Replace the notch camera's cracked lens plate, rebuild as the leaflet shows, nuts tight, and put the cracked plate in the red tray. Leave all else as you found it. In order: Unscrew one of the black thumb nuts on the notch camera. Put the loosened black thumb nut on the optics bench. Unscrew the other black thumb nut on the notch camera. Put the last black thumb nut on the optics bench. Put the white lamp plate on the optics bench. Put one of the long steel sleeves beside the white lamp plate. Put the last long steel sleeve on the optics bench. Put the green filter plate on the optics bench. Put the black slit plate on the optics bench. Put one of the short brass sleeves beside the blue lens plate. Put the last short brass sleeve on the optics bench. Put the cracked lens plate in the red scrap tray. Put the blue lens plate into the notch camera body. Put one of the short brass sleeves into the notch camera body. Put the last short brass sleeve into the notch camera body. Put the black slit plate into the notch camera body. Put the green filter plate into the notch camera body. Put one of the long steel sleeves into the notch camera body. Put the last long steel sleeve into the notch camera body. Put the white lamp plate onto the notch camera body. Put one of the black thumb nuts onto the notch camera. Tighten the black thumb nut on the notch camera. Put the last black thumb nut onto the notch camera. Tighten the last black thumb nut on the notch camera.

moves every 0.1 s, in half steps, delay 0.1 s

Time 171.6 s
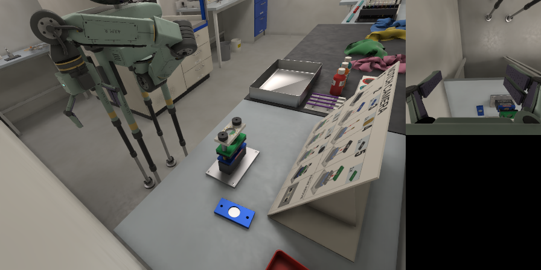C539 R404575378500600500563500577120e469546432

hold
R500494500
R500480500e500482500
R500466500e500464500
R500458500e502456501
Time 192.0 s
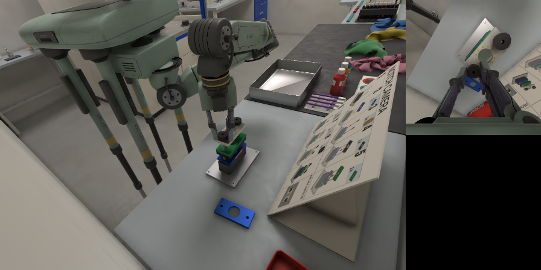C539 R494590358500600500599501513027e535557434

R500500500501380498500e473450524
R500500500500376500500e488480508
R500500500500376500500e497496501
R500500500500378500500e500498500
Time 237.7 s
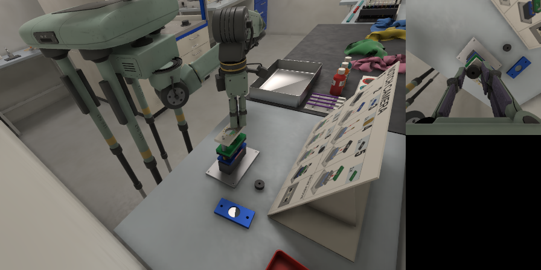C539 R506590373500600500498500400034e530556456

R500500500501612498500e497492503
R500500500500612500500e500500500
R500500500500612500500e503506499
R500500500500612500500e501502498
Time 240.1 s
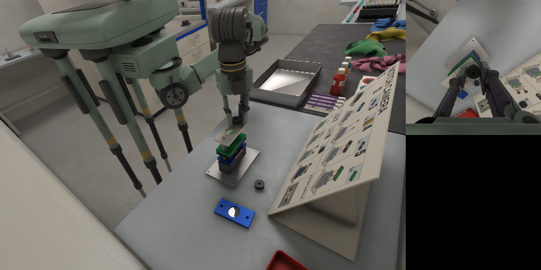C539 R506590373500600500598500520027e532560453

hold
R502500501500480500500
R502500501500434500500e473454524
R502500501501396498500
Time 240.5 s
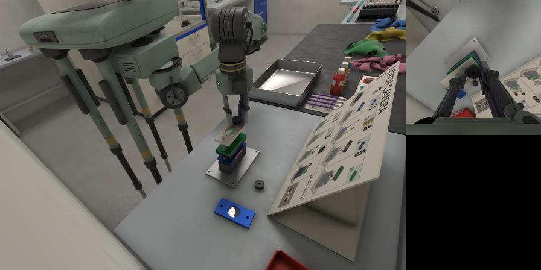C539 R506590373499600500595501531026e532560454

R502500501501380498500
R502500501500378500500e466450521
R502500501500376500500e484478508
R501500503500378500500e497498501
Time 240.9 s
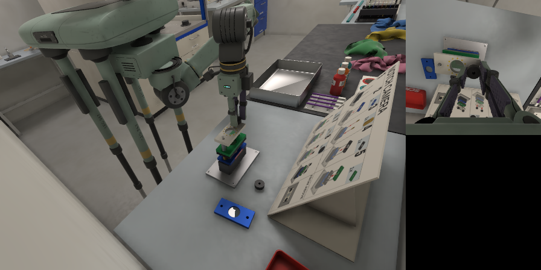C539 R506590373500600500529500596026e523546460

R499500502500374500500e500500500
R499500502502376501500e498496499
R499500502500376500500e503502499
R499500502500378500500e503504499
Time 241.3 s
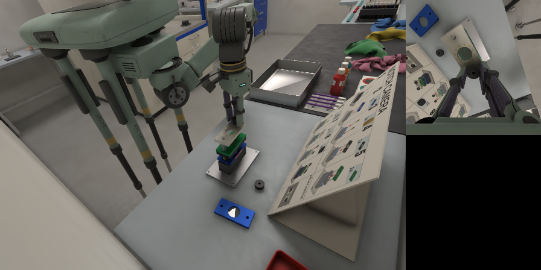C539 R506590373500600500452500588026e523546460

R499500502500376500500e500500500
R499500502500378500500e495494502
R499500502499378502500e493492501
R499500502500378500500e500500500
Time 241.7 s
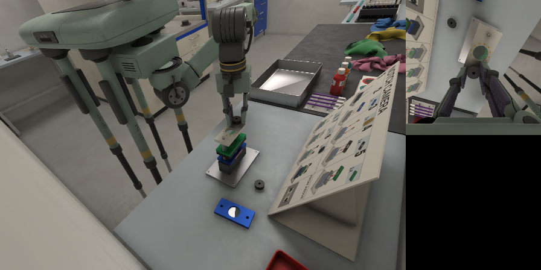C539 R506590373500600500401500517026e523546460

R500498500500376500500e503504497
R500498500499378502500e501502498
R498498499500380500500e499498502
R498498499500378500500e500498500
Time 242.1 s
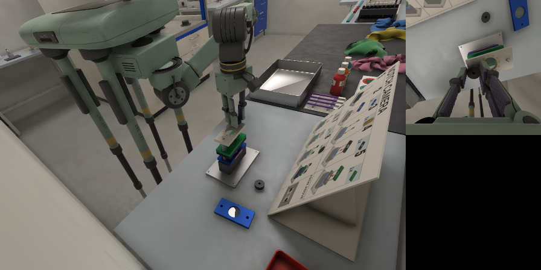C539 R506590373500600500425500434026e523546460

R500498500500378500500e500500500
R500500500500378500500e503504499
R500500500500376500500e503504499
R500500500500380500500e500500500
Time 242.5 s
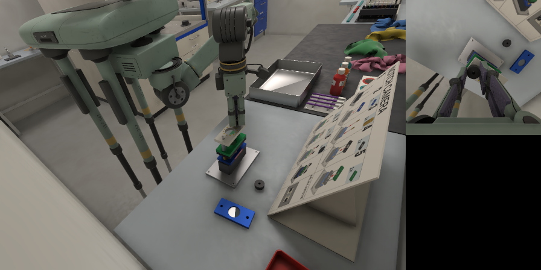C539 R506590373500600500505500400026e523546460

R500500500500378500500e486482507
R500500500500396500500e474466511
R500496500500442500500e485480505
R500494500e503504499
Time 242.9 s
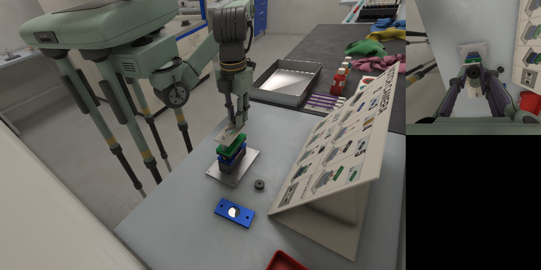C539 R506589373500600500575500434026e520542461

R500496500500498500500e507508499
hold
R500500500
hold
R500496500
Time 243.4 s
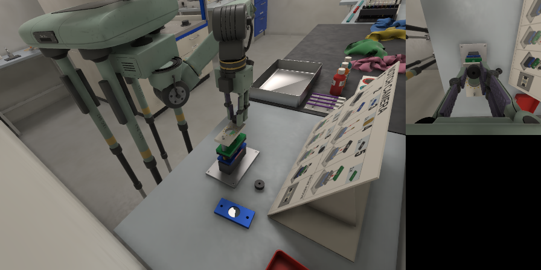C539 R506589373500600500577500436026e521543461

R500488500
R503480497500510500500
R509474493500536500500
R518476488500564500500
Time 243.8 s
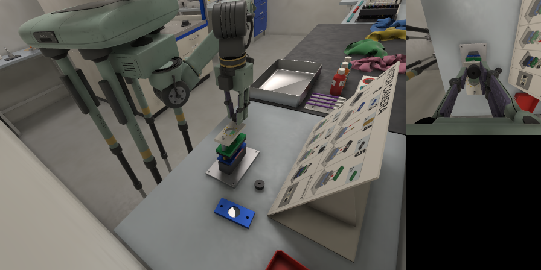C539 R506586373500600500575500434026e521542460

R521488485500584500500e543550464
R525498482500596500500e548562457
R525508480500602500500e531542467
R528514479501604498500e514516482
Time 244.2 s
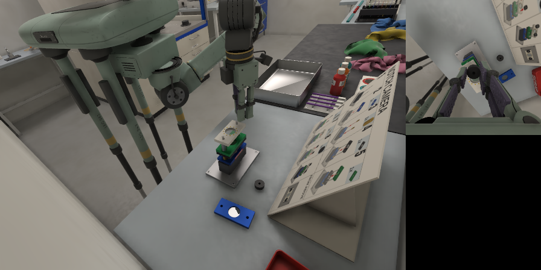C539 R510583370499600500527500404026e529552453

R527520481499604497500e508510486
R527524481498606499500e508514490
R527530481500606500500e505508493
R525532480500606500500e503504497
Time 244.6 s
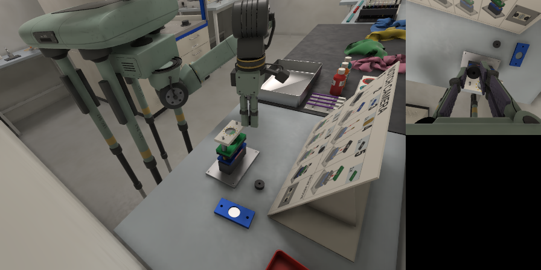C539 R516587366500600500451500413026e532556450

R527532481498606499500e508514490
R528532479498608499500e507514492
R527532481500606500500e509516489
R527534481500606500500e506512490
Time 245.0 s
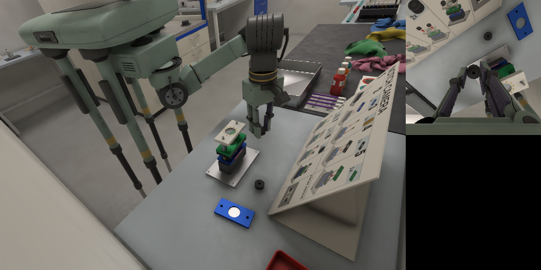C539 R523595361500600500402500482026e533559447

R525538480498606499500e506510492
R525552482498594499500e507518494
R518584488500566500500e513542499
R509606495500538500500
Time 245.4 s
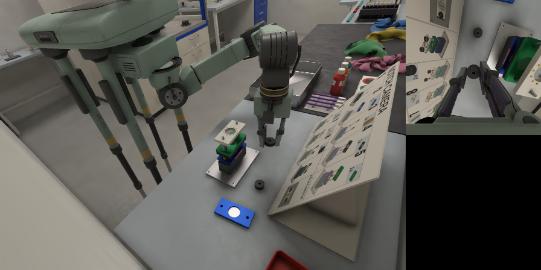C539 R528603357500600500411500545026e535561445

R503604497498518499500
R500580500498506499500
R499548502
R500522500
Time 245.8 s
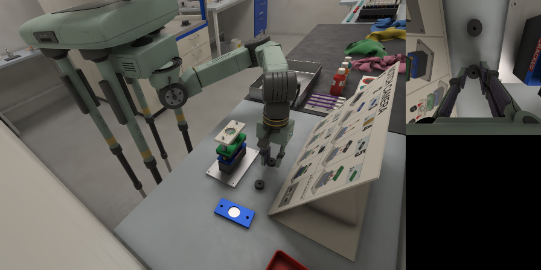C539 R529624356500600500420500560026e537572446

R500508500
hold
hold
R500500500500500500513
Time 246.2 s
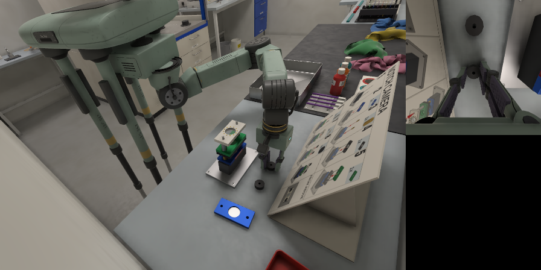C539 R529627357500600500420500560026e537573447

R500496500
R500484500
R500466500500500500527
R500432500
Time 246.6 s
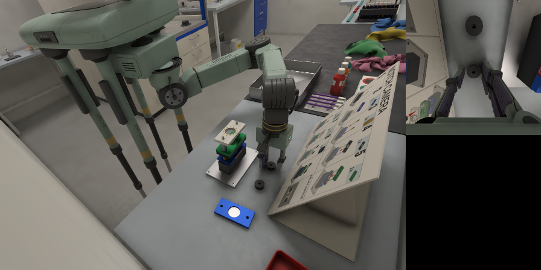C539 R529625357500600500420500560040e537573446

R498400499
R488384502
R475382507
R455392514
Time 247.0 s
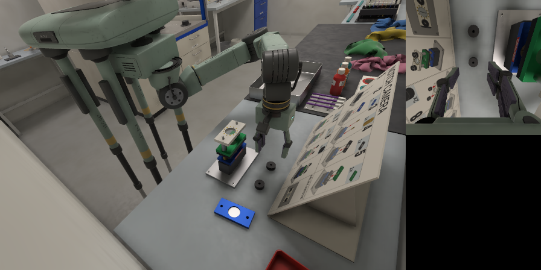C539 R528607357500600499420500560060e535563445

R435408521
R416438526
R405470530
R411500528502498501500
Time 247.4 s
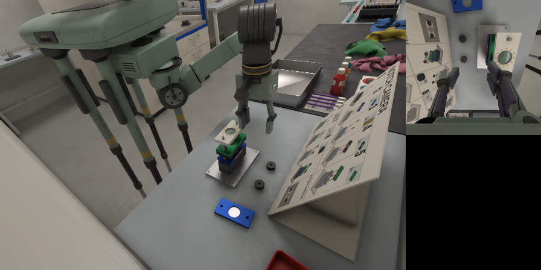C539 R515587361500600499420501561060e531552446

R426522524
R458536513
R485540505501500503478
R497528501
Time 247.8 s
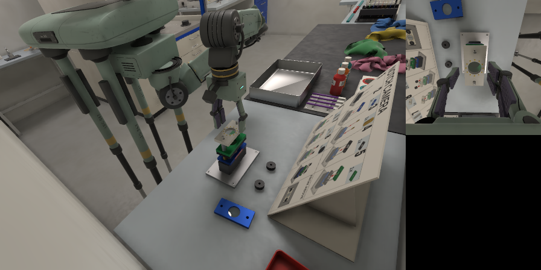C539 R500591365501600500420501560060e530551448

R500512500
hold
hold
hold
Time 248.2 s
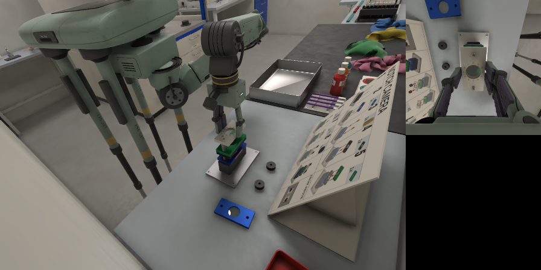C539 R500594365500600500420500560048e530552448

hold
hold
hold
hold
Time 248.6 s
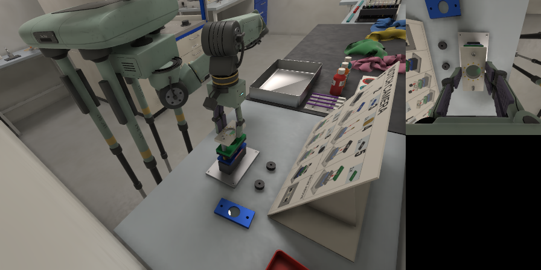C539 R500594365500600500420500560047e530552448

R500472500
R497446497
R477446478
R456466454
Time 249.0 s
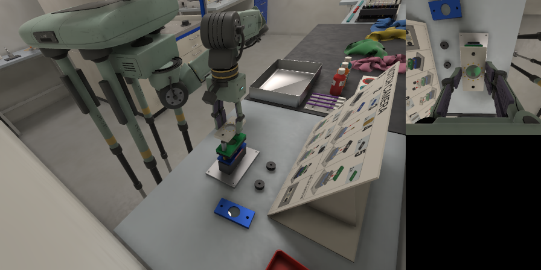C539 R500588365500600500420500560047e530549447

R437486433e502474410
R428504427e511498390
R428532427498502499500e516526381
R431560431e510528392
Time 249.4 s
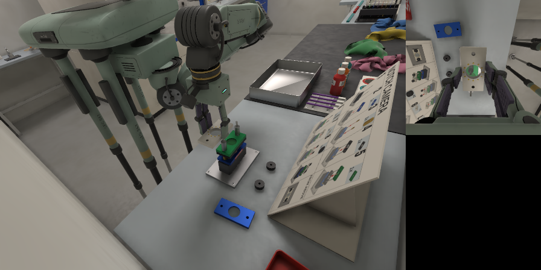C539 R488584353500600501420500560047e530544429

R445586443e505528418
R461604458e515558431
R476618475e522574451
R487618488e520566473
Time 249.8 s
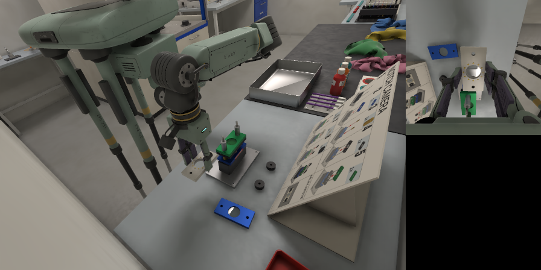C539 R475604340501600501420500561047e533556407

R494608498
R497586501
R500556500
R502530501
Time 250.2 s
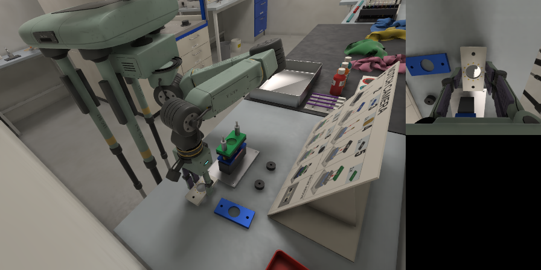C539 R474623339500600500420500561047e535563405

hold
R500502500
R500500500
hold
R502500501500500500513
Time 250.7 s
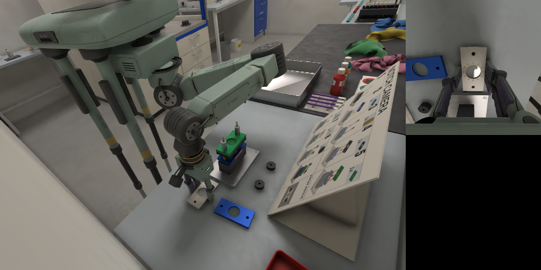C539 R474627338500600500420500561047e536565405

hold
hold
hold
R500498500
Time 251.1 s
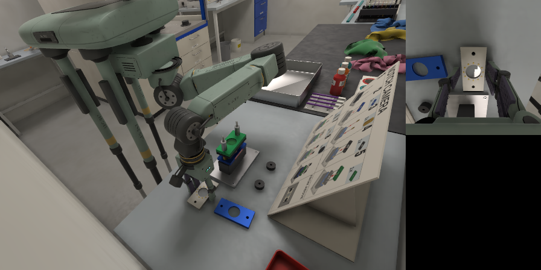C539 R474627339500600500420500561060e536565405

R500490500
R501474503500500500468
R514440514
R528406527
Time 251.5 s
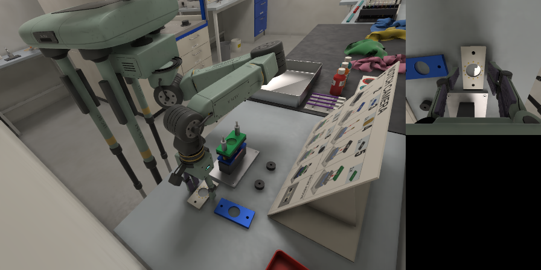C539 R474625339500600500420500561060e536564405

R541390536
R547386543
R551392549
R556402553
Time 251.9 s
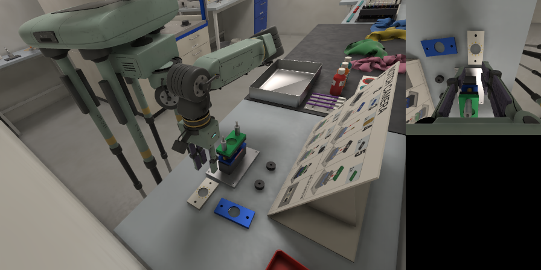C539 R482603346500600499420501561030e535557418

R555446551
R545496542e501510561
R529530525e497500550
R511542511e498500527
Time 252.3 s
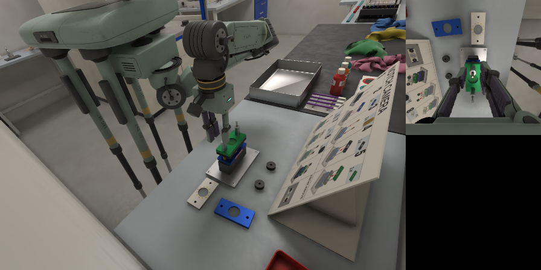C539 R493591356500600499420501561028e535556433

R501544503
R500536500500498500481
R501522498
R500506500500500500500
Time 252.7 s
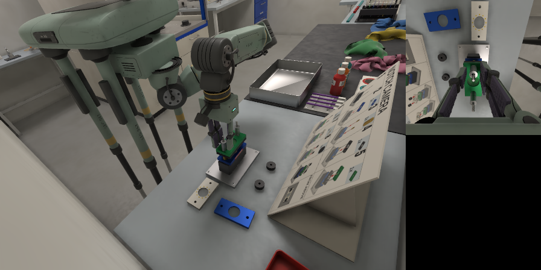C539 R494600358500600500420500560027e535557436

hold
hold
hold
hold
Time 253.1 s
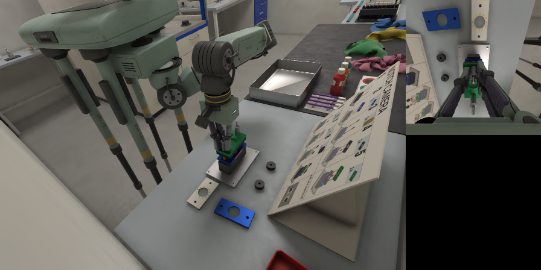C539 R494600358500600500420500560014e535558436

hold
R500478500
R500452500
R500430500
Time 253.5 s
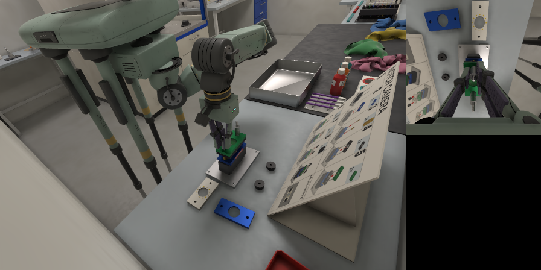C539 R494597358500600500420500560013e535557436

R496422498
R473438493
R444470488
R424520486
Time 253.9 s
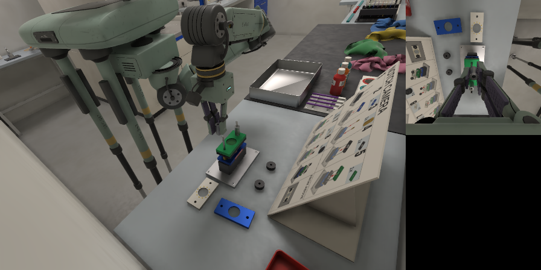C539 R491584357500600500420500560013e532550434

R414564484
R419596486e514532430
R424608486e517544423
R430610486e513556415
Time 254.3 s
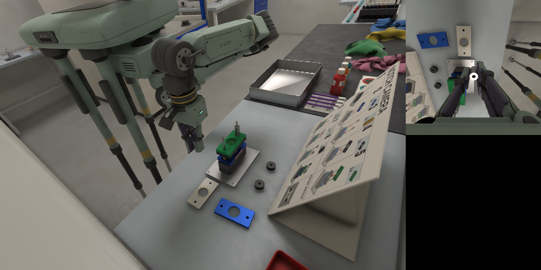C539 R473598354501600500420500560013e532548422

R432608487e509554415
R442600489499502502500e502542427
R457586493e496528446
R477558497
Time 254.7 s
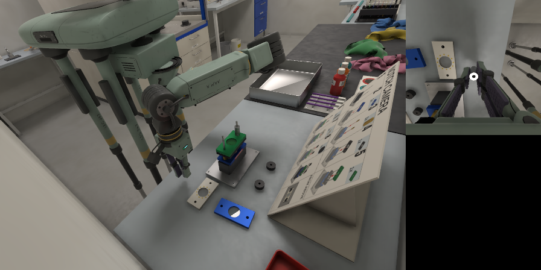C539 R459622351500600501421500561013e533559402

R492532499
R500510500
hold
hold
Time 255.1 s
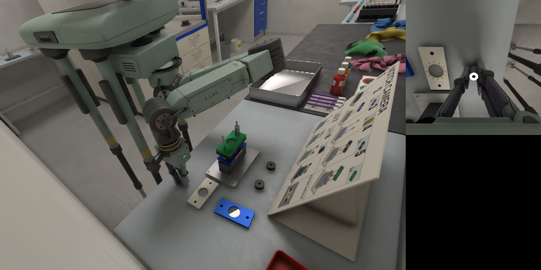C539 R458626351500600500421500561013e533561401

R500500500
R500500500500500500514
hold
hold
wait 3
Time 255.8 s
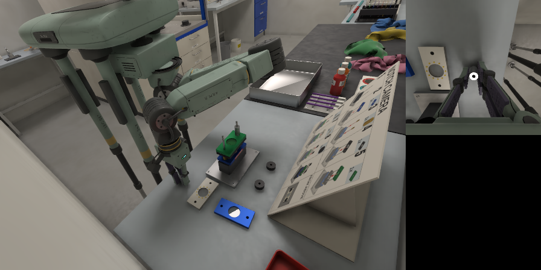C539 R459626351500600500421500561020e533561401

hold
hold
R500496500
R500474500
R506444502
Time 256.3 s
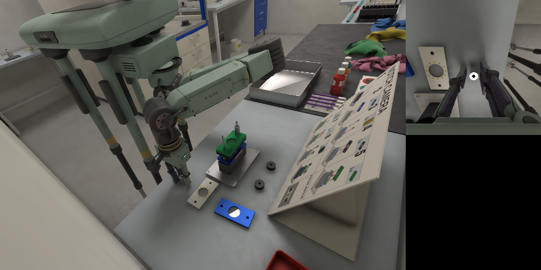C539 R458626351500600500421500561028e533561401

R527414513
R553396524
R571392533
R580394537
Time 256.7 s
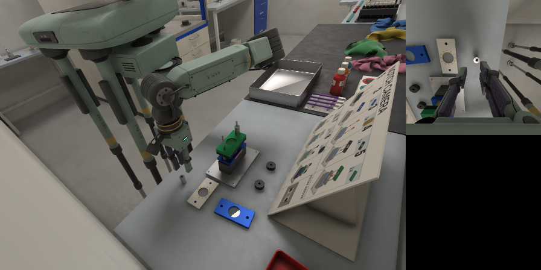C539 R464609353500600500421500561028e534556410

R591404542
R598424545e498496601
R610456549e485486621
R614488553e482498624
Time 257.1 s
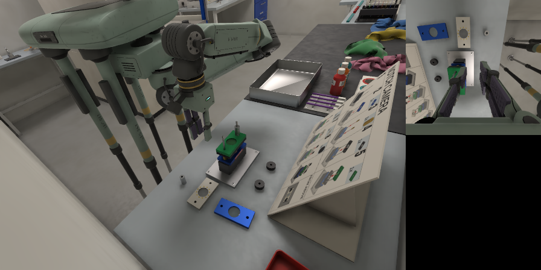C539 R483589362499600499421500561028e535556431

R605516549501498498500e478506612
R584536539e481516583
R546544521e485508552
R517546507e486492529
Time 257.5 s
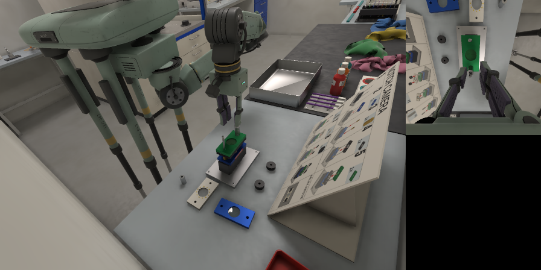C539 R504591372499600500420500560028e531557454

R502544501e491492516
R500536500501500498482
R500522500500500500500
hold
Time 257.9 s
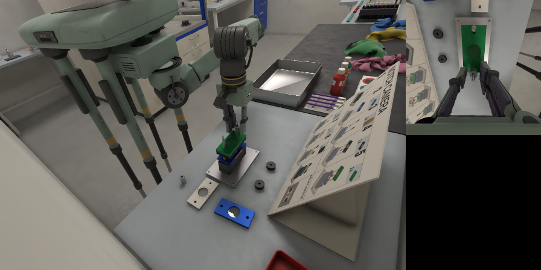C539 R506600373500600500420500560026e529557458

hold
hold
hold
hold
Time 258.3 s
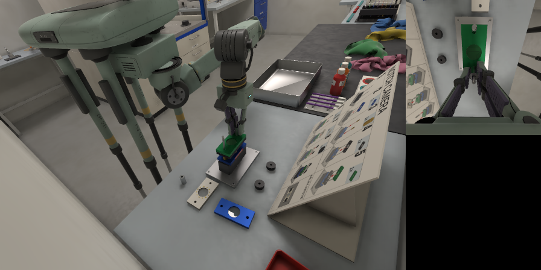C539 R506600373500600500420500560014e529558458

R500500500500500500496
R500500500500500500504
hold
hold
hold
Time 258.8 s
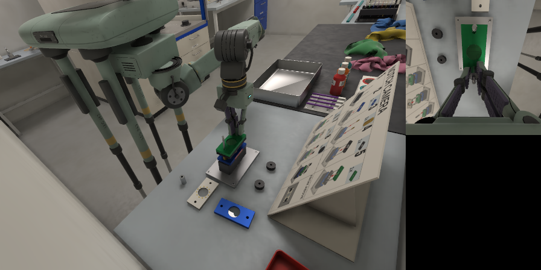C539 R506600373500600500420500560013e529558458

hold
R500478500
R500454500
R500430500
R503424503
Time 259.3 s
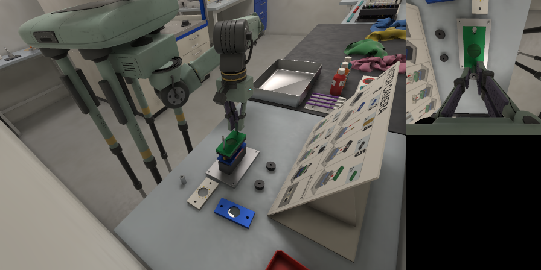C539 R506594373500600500420500560013e529556458

R523456518
R546502536
R564548550e482532566
R574576556e469530582
